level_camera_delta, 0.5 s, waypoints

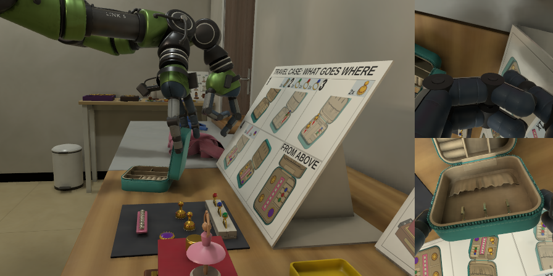R -44 134 657, 18 98 -1, 16 -2 99, 100, tips 0 -55 147, 12 57 148, -12 65 147. L 21 133 796, -18 96 -23, 95 23 21, 0, tips 0 28 145, 12 22 98, -12 22 97. Base. Camera 1040, 1 20 98, 100 -3 0

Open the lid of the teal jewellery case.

R508503500500500500496t500503500i500497501 L499500499500500500501t500498501i500500500m500500501 B500500500
